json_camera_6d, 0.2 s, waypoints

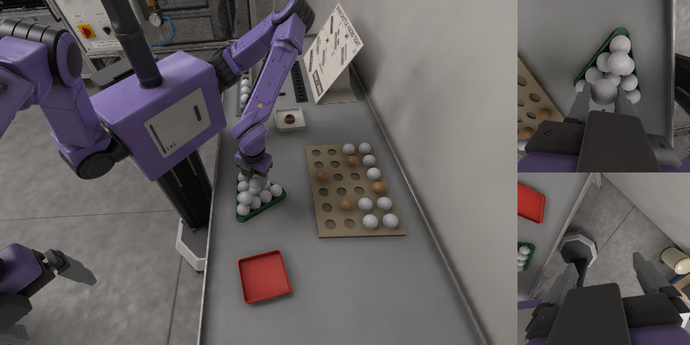R -313 200 375, 7 60 80, -66 62 -41, 94. L -7 26 763, 7 60 80, -88 -34 34, 41. Base. Camera 1623, -7 -60 -80
{"right": {"position": [-0.313, 0.200, 0.375], "rotation": [0.744, 0.502, -0.441, -0.665, 0.622, -0.414], "gripper": 0.094}, "left": {"position": [-0.007, 0.026, 0.763], "rotation": [-0.472, 0.724, -0.502, -0.878, -0.340, 0.336], "gripper": 0.041}, "base": [0.000, 0.000, 0.000]}

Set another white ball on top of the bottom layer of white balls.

{"right": {"position": [-0.313, 0.200, 0.375], "rotation": [0.744, 0.502, -0.441, -0.665, 0.622, -0.414], "gripper": 0.094}, "left": {"position": [-0.006, 0.034, 0.773], "rotation": [-0.467, 0.727, -0.504, -0.882, -0.339, 0.328], "gripper": 0.031}, "base": [0.001, 0.000, -0.001]}
